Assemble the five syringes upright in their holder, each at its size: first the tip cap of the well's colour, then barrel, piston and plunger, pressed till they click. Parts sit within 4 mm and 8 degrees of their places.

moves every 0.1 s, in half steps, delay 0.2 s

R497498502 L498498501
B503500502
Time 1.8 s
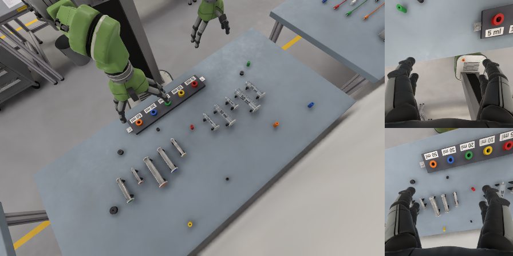C568 R451618318500600500589500545126t518426647i518574647m482574647r482426647e399573372 L508637410500600500411500455126t518574647i518426647m482426647r482574647e452602456

B510501506
B520502512
B530503517
B539503521
B545504525
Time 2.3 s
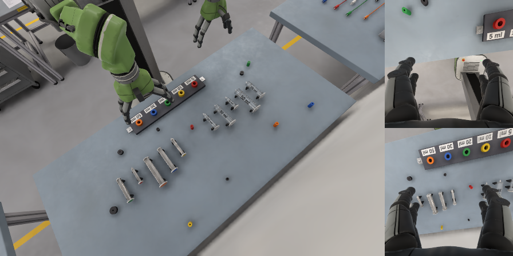C568 R457618315500600500588500547126t518426647i518574647m482574647r482426647e403573369 L512636409500600500412500453126t518574647i518426647m482426647r482574647e455601454

B548505528
B550505529
B549504528
B545504526
B539504522
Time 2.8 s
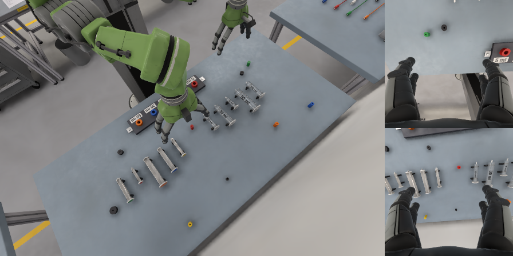C568 R483619302500600500584500555126t518426647i518574647m482574647r482426647e425573351 L529637400500600500416500445126t518574647i518426647m482426647r482574647e469601440

B532503518
B523502513
L493496504 B513501508
hold
hold
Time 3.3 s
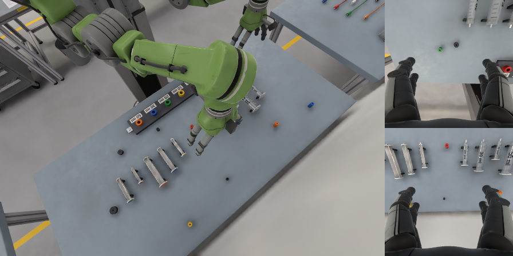C568 R507619293499600500579500561126t518426647i518574647m482574647r482426647e444573338 L545637395500600500421500439126t518574647i518426647m482426647r482574647e480601431

hold
hold
hold
hold
hold
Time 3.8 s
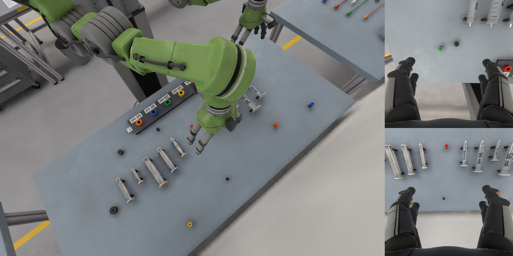C568 R506618294500600500579500562126t518426647i518574647m482574647r482426647e445573337 L544636396500600500421500438126t518574647i518426647m482426647r482574647e481601430

hold
hold
hold
L498498497
L498500489496502500500
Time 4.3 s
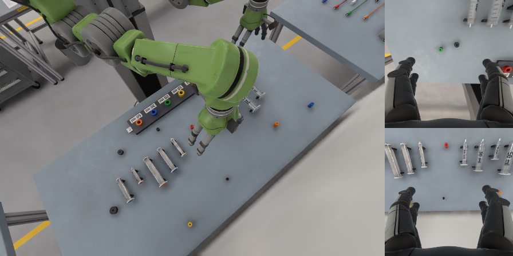C568 R507618294500600500579500562126t518426647i518574647m482574647r482426647e445573337 L545636395500600500421500438126t518574647i518426647m482426647r482574647e481601430

L497502483491502501500
L496502479489502502500
L497498472487502501500
L496498463482504502500e507502496
L496498455478506502500e507502496
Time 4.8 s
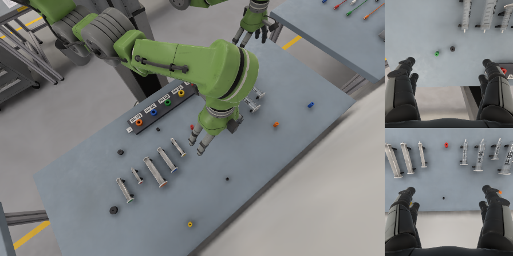C568 R507618294500600500579500562126t518426647i518574647m482574647r482426647e445573337 L545637391499600494420495440126t518574647i518426647m482426647r482574647e482602430

L500496451475506501500e507504496
L503494444471506499500e505506497
L506488438468506498500
L508484432465506496500
L513476429463506492500e509512495
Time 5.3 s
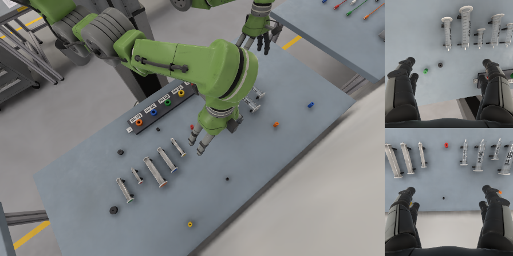C568 R507618294500600500579500562126t518426647i518574647m482574647r482426647e445573337 L545636377497596472417482446126t518574647i518426647m482426647r482574647e483603429

L518470426459506490500e508506498
Re502498499 L524462424457504487500e510510496
L533454424455504483500
Re502496499 L538444425451502478500e513514494
L546434430451498474500
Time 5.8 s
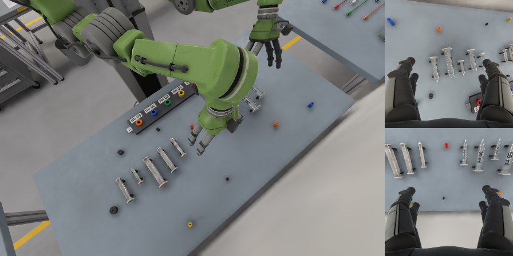C568 R507618294500600500579500562126t518426647i518574647m482574647r482426647e445573337 L551628356502581441413472459126t518574647i518426647m482426647r482574647e486606427

L552426435451496469500
L559418443451494466500e511510495
L561414454450490465500
L548424456450490465500
L525448457449492466500
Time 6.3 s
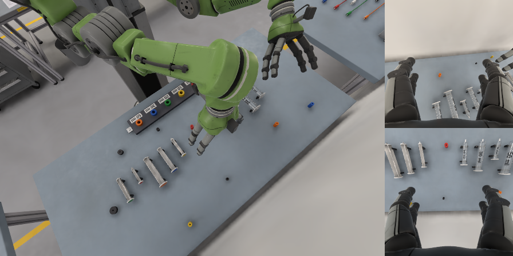C568 R507618294500600500579500562126t518426647i518574647m482574647r482426647e445572337 L564611339517550415408478468126t518574647i518426647m482426647r482574647e490609426

L507472461449490470500
L500492474451484474500
L504498491454478479500
L506488506450472491500
L506474517440472509500
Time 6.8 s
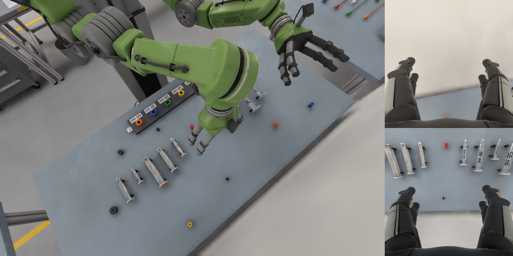C568 R507618294500600500579500562126t518426647i518574647m482574647r482426647e445572337 L572598327536499407407491465126t518574647i518426647m482426647r482574647e487618425

L517472527440468520500e478530502
L540474534458460516500
L556476534487452501500
L562474532506446491500
L560482529517446494500e523496472
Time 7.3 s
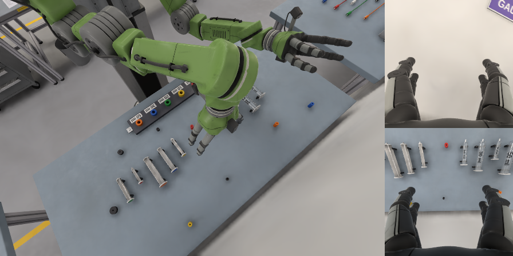C568 R507618294500600500579500562126t518426647i518574647m482574647r482426647e445572337 L579592333560467427420467449126t518574647i518426647m482426647r482574647e481627426

L553494526525450499500
L545506520532458506500
L535516516535462511500
L524524509538468516500
L514532501540476520500
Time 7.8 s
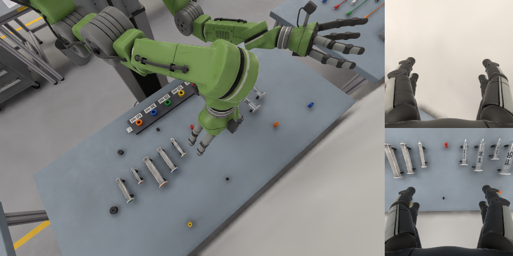C568 R507618294500600500579500562126t518426647i518574647m482574647r482426647e445572337 L597591341587477457453483413126t518574647i518426647m482426647r482574647e486624420

L507536493541484522500
L499540487541492524500
L490540483542498526500
L482540478542504526500
L475538475539510525500
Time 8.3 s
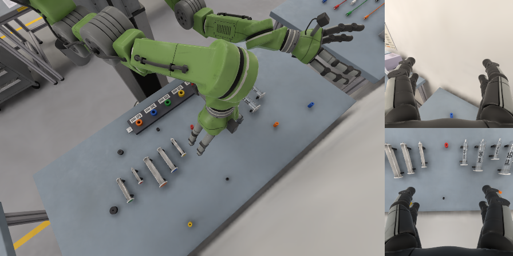C568 R507618294500600500579500562126t518426647i518574647m482574647r482426647e445572337 L600602340595508469468511406126t518574647i518426647m482426647r482574647e488613415

L470536474536514525500
L469538479533514527500
L478544499524510532500
L491548524510502536500
L500550547498492539500
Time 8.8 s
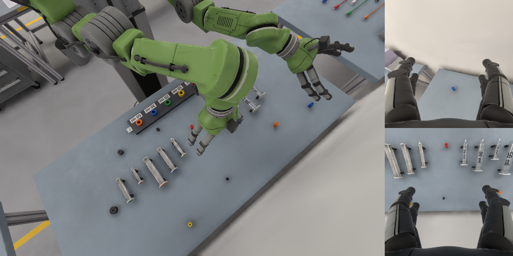C568 R507618294500600500579500562126t518426647i518574647m482574647r482426647e445572337 L593614334586541468454532417126t518574647i518426647m482426647r482574647e489604412

L504548556492484537500
L504540556491482536500
L502534550491484531500
L499528540492486526500
L495522534493488523500
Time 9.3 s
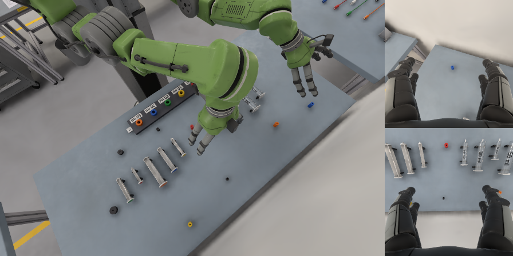C568 R507618294500600500579500562126t518426647i518574647m482574647r482426647e445572337 L594627347570566474455513412126t518574647i518426647m482426647r482574647e492600414

L494516525494490518500
L494512520497492514500
L495506515496494509500
Le520560490
L497500502
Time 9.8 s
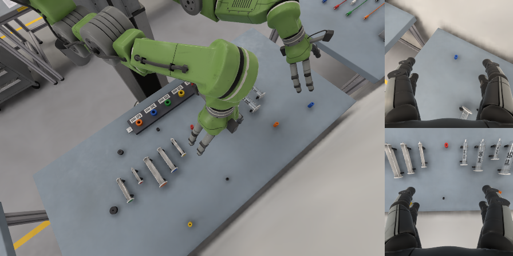C568 R507618294500600500579500562126t518426647i518574647m482574647r482426647e445572337 L593633354560576476462501408126t518574647i518426647m482426647r482574647e494599416

L497500502501500502500
hold
L497496499
L497496499
hold
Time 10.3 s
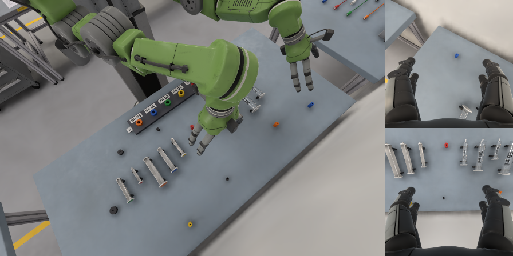C568 R507618294500600500579500562126t518426647i518574647m482574647r482426647e445572337 L592634355559577476463500407126t518574647i518426647m482426647r482574647e495599416

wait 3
L496496500
L494496501
hold
hold
R496500500500498500500 L502498499i500501500m500501500r500499500
R494502501498492501500t500506500i500494500m500494500r500506500 L513498487t500494500i500506500m500506500r500494500
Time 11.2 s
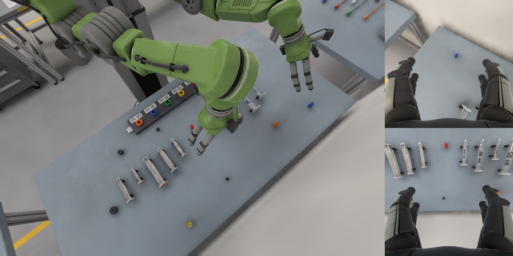C568 R507618294500600500579500562126t518426647i518574647m482574647r482426647e445572337 L592633355559577476463500407126t518574647i518426647m482426647r482574647e494599416

R493506504498484504500t500512500i500489500m500489500r500511500e504510500 L528502473t500488500i500512500m500512500r500488500e515494486
R494510506497474507500t500511500i500489500m500489500r500511500e505512504 L541524463t500489500i500511500m500511500r500489500e520492483
R493512507497466507500t500509499i500490499m500490499r500510499 L548546459t500491500i500511500m500511500r500489500
R490514506497464507500t500506500i500489500m500489500r500511500 L547560457t500494500i500511500m500511500r500489500
R488514507497464507500t500505500i500489500m500489500r500511500 L542562461499500498500t500495500i500511500m500511500r500489500
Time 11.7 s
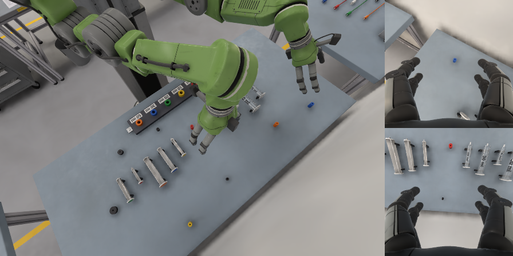C568 R506620294497600498571503570111t518437647i518563647m482563647r482437647e445574338 L598636350560577476463500407110t518563647i518437647m482437647r482563647e500597412

R489512509495462508500t500505500i500488500m500488500r500512500 L536552466t500495500i500511500m500511500r500489500
R487512510495462508500t500507500i500489500m500489500r500511500 L530538472t500493500i500511500m500511500r500489500
R487514510495464508500t500508500i500489500m500489500r500511500 L519524481t500492500i500511500m500511500r500489500
R487516510495464508500t500508500i500488500m500488500r500512500 L512514488t500491500i500511500m500511500r500489500
R487516510497464507500t500509500i500488500m500488500r500512500 L505508492t500491500i500512500m500512500r500488500
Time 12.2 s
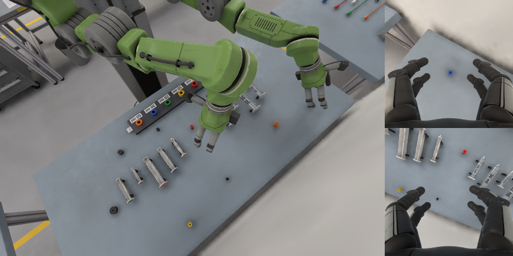C568 R504624296492599493542510590084t518447647i518546647m482546647r482454647e444575342 L610651340559577476463500407084t518553647i518453647m482453647r482547647e511596403

R487516510497464507500t500509500i500488500m500488500r500512500 L502502496t500491500i500512500m500512500r500488500
R487516510495464508500t500509500i500495500m500495500r500505500 Lt500492500i500505500m500505500r500495500
R487516510495464508500t500511500i500495500m500495500r500505500 Lt500489500i500505500m500505500r500495500
R488516512495464508500i500499500m500499500r500501500 Li500502500m500502500r500498500
R487516513495464508500t500506499i500488497m500488497r500512497 Lt500494498i500513497m500513497r500487497
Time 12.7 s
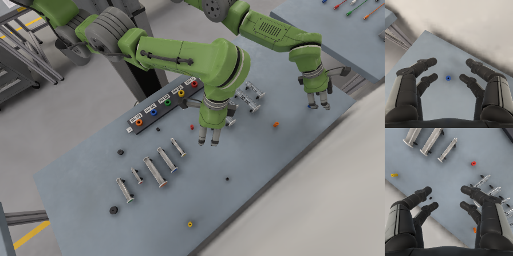C568 R501628298489598486509515598054t518461647i518531647m482531647r482469647e442578346 L612653337560577476463500407054t518539647i518469647m482469647r482531647e514596400

R487518513497464507500t500502500i500499500m500499500r500501500 Lt500498500i500501500m500501500r500499500
R488518512497464507500t500504499i500496499m500496499r500505499 Lt500495499i500505499m500505499r500495499
R488518512495464508500t500503500i500504501m500504501r500496501 Lt500498501i500495501m500495501r500505501
R487518513495464508500t500502500
R487516513497464507500
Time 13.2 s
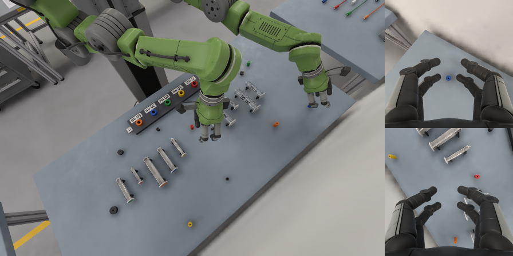C568 R499633301489597479474518595039t518470646i518525646m482525646r482475646e438581351 L612653338560577476463500407038t518530646i518476646m482476646r482524646e514596400

R488516515497464507500
R487518513495464508500
R487518513495464508500
R487518513495464508500
R487518513497464507500
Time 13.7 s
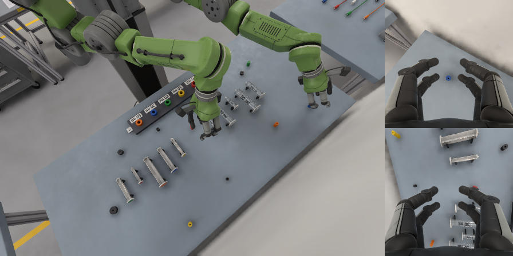C568 R497638304491595471443519580039t518472646i518527646m482527646r482473646e433586356 L612653338560577476463500407040t518529647i518472647m482472647r482528647e514596400

R488518512497464507500
R487516510494464506500
R487516510494462506500
R487516513497464507500
R487516513497464507500
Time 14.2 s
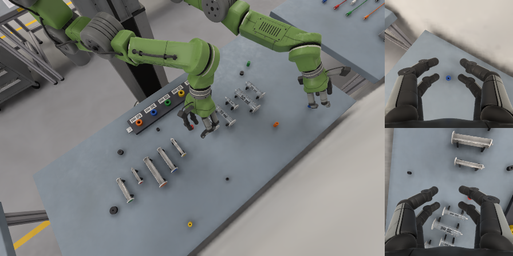C568 R494643307496594465418517555040t518472646i518527646m482527646r482473646e426590360 L612653338560577476463500407040t518529647i518472647m482472647r482528647e514596400

R487516510495464508500
R487516510495464508500
R487514510497464507500
R487514510497464507500
R489512509495464508500
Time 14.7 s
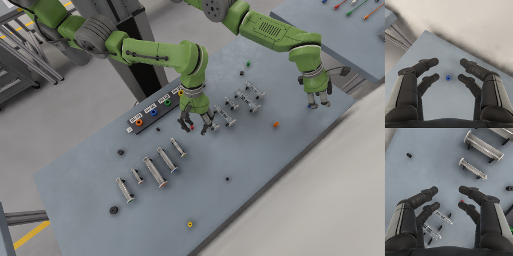C568 R492648309502592461404512523040t518472646i518527646m482527646r482473646e419593364 L612653338560577476463500407040t518529647i518472647m482472647r482528647e514596400

R489514509495462508500
R489512509497464507500
R489512509496464505500
R488512507496464505500
R488510507497470507500
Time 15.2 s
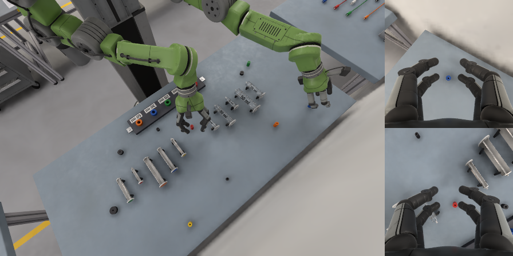C568 R490651312509591460401506492040t518472646i518527646m482527646r482473646e412597367 L612653338560577476463500407040t518529647i518472647m482472647r482528647e514596400

R493506507496476505500
R494504506498484504500
R495502503499490503500
R495500503500494500500
R496500505500496500500
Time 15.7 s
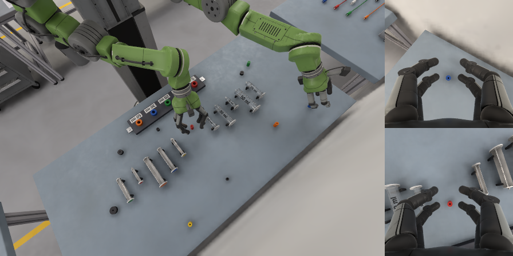C568 R488654314515591461407500464040t518472646i518527646m482527646r482473646e407600369 L612653338560577476463500407040t518529647i518472647m482472647r482528647e514596400

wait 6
Re503552498
R496498500
Re502552499
R496498500
hold
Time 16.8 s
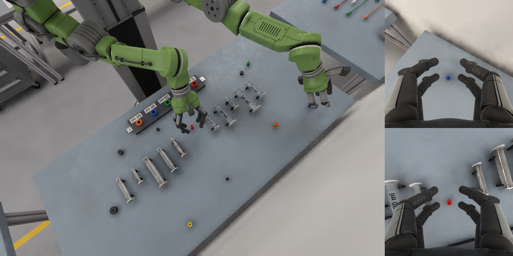C568 R488654314516591461408500461040t518472646i518527646m482527646r482473646e406601370 L612653338560577476463500407040t518529647i518472647m482472647r482528647e514596400

hold
R498518501t500502500i500497500m500497500r500503500e500522500 L497518502t500496500i500503500m500503500r500497500e502496499
R498534504499500498500t500508500i500492500m500492500r500508500 L497536502t500491500i500508500m500508500r500492500
R499538503t500511500i500488500m500488500r500512500 L497538502t500487500i500512500m500512500r500488500
R498530501t500511500i500488500m500488500r500512500 L497528499t500487500i500512500m500512500r500488500
R498520501t500502500i500497499m500497499r500503499 L497520499t500496499i500504499m500504499r500496499
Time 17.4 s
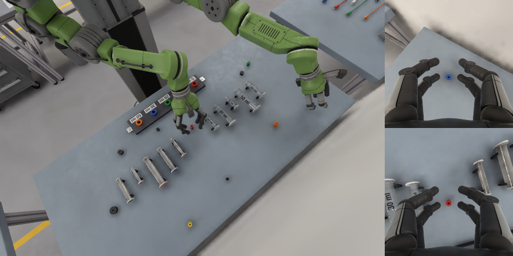C568 R487658314516591461408500461034t518475646i518525647m482525647r482475647e406604370 L612657338560577476463500407033t518524647i518475647m482475647r482525647e515596400

R497510499t500510496i500485494m500485494r500515494 L497510502t500488495i500516494m500516494r500484494
R497504499t500504500i500496500m500496500r500504500 Lt500498500i500504500m500504500r500496500
Rt500502501m500503501r500497501 Lt500493498i500510497m500510497r500490497
R497500502t500497501i500502501m500499500r500501500 Lt500488494i500517491m500521489r500479489
Rt500508496i500487494m500485493r500515493 Lt500483490i500523486m500527484r500473484
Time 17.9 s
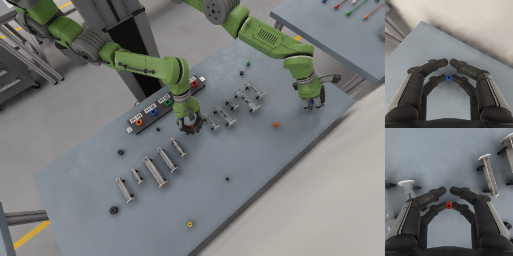C568 R487663314517590461408500461004t518489644i518508644m482513645r482487645e406606370 L612662338560577476463500407000t518508644i518492644m482488645r482512645e515597400

Rt500519490i500473485m500471485r500529485 Lt500505502i500494503m500500501r500500501
Rt500522489i500471482m500466481r500534481 Lt500507503i500493504m500499502r500501502
Rt500516492i500479487m500470484r500530484 Li500493504r500500502
Rt500508496i500488494m500479491r500521491 Lm500501501
Rt500501499i500498499m500488496r500512496 Lm500502500
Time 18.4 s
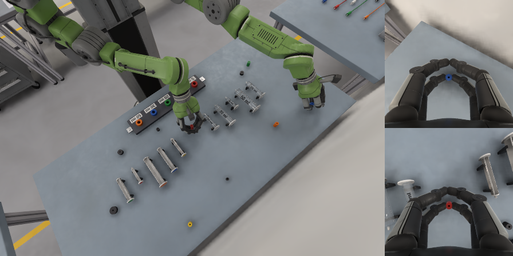C568 R487663314517590461408500461000t518493643i518503642m482511645r482489645e406606370 L612662338560577476463500407000t518508645i518493644m482488646r482512646e515597400

Rt500494501i500507502m500497499r500503499 Lr500497499
Ri500507502m500497499 Lt500499500i500501500m500503499
hold
Rt500507498i500492497m500485494r500515494 Lr500497499
Rt500517493i500478488m500473486r500527486 Lm500504499r500496499
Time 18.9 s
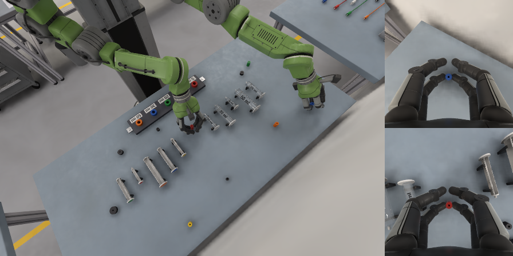C568 R487663314517590461408500461004t518488644i518508644m482513646r482487646e406606370 L612662338560577476463500407008t518512646i518488647m482487648r482513648e515597400

Rt500521489i500471482m500466479r500534479
R497496499t500514492i500479487m500470482r500530482 L496496500
R490482492503498501500t500507496i500489494m500478489r500521489 L485482502i500499500m500504498r500496498e487512506
R478464479505494504500t500500499i500499499m500488495r500512495e498498492 L470466504m500505498r500495498e472518515
R455454457510490505500t500493502i500508503m500497499r500503499e495506484 L441454510e450524526
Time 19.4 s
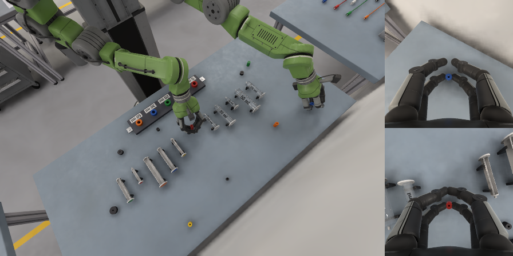C568 R487663314517591461408500461000t518493643i518503642m482511646r482489645e406606370 L611662338559577476463500407006t518511646i518489647m482487648r482513648e515597400

R434456437515486509500e499510475 L412454514r500495498
R422464426516484511500t500499500i500502501m500492497r500508497e502508466 L396460514500502500500m500505498
R418472424515484509500t500511495i500485493m500479490r500521490e505508462 L394466511503504501500
R418482424514488508500t500521489i500472483m500467481r500532481e503506458 L394476506504506502500m500506498r500494498
R418488424511490507500t500518490i500475483m500466479r500534479e502502457 L392484503504510502500r500494497
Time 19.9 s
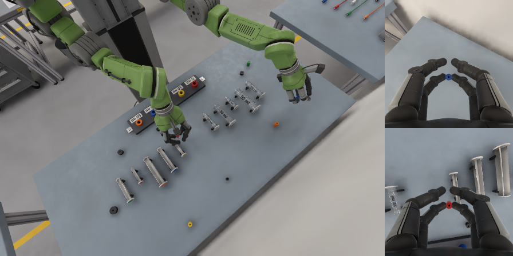C568 R472652300514595474413499450004t518488644i518508644m482512646r482488646e405607365 L592652341560576475462500408007t518511646i518488647m482487647r482513647e500604408

R416494425510490508500t500511495i500484491m500473486r500527486e497490457 L391490501505512504500e466504521
R414496428509490506500t500504498i500494497m500482492r500518492 L391492499506514506500m500506497e449518531
R410498433507492507500t500497501i500503502m500492497r500508497 L390494497503516505500e452524532
R407500440506494506500t500493502i500509503m500497499r500503499 L387498496503516505500m500507497r500494498e456522532
R419500456502496503500t500494502 L388500493506516506500r500493498e463512527
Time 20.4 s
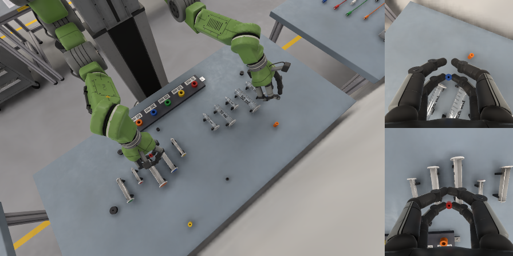C568 R450650280511598485419501442000t518492643i518504642m482512646r482488646e404606354 L563648341555579472452502412007t518511646i518488647m482487647r482513647e483607418

R435504474501498502500t500500501i500501500m500492497r500508497 L391502494506516506500e468512524
R455504488502498503500t500512495i500483492m500478489r500522490 L391502494506518506500e472510524
R474502495502496503500t500522489i500471483m500467480r500533480 L391504494507520507500m500507498e477506524
R489498497i500475484m500466479r500534479 L392506491507520507500r500492497e481504519
R496498500501500502500t500511494i500485491m500473485r500527485e501498497 L390508490505518509500m500508498e484512517
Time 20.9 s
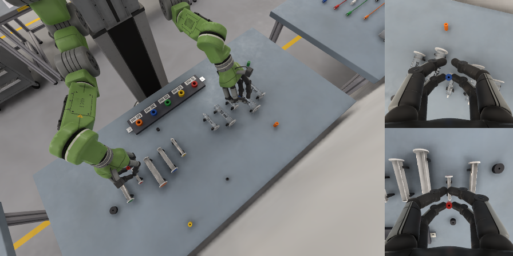C568 R433651271509599489421501439000t518491644i518506642m482512646r482488646e400604349 L536648339547582468441503420007t518511646i518488647m482488646r482513647e472612427

Rt500504498i500494497m500482492r500518492e502494499 L390506490505518509500
Rt500497501i500503502m500492497r500508497 L389504491506520506500m500508497
Rt500493502i500509504m500497499r500503499 L390506492506520506500
Rr500503499 L390508492505520509500
Rt500501500i500501500m500492497r500508497 L392506491505520509500m500508497r500491497
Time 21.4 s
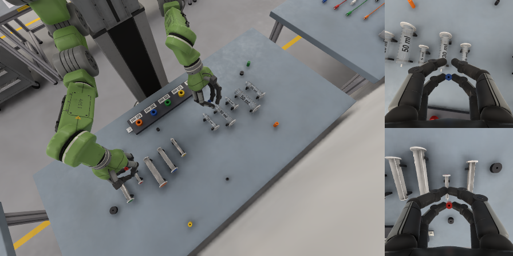C568 R431651271508599490421500438000t518490644i518505643m482512646r482488646e400603348 L504650336536586465426504433007t518511646i518488647m482488647r482512647e468612432

Rt500513495i500483492m500478490r500522490 L392504491506520506500
Rt500521489i500471482m500467480r500533480 L392504491506520506500
Rt500518490i500475484m500466479r500534479 L390504490505520509500
Rt500511494i500484490m500473485r500527485 L389506491505520509500
Rt500504498i500494497m500482492r500518492 L392504491504518507500m500509496
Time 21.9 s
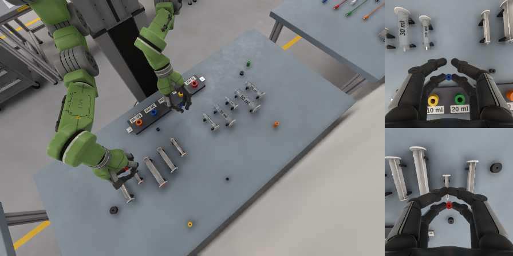C568 R431651271508599490421500438000t518493643i518503642m482511646r482489645e400603348 L474652334525590464415503447007t518511646i518488647m482488647r482512647e466612432

Rt500497501i500503502m500492497r500508497 L407504494504516507500r500490496
Rt500493502i500508503m500497499r500503499 L425504497503514505500
Rt500494502i500508503 L448502499502510503500
Rt500499500i500501500m500492497r500508497 L466502502502506503500
Rt500512495i500484492m500478490r500522490 L479500504
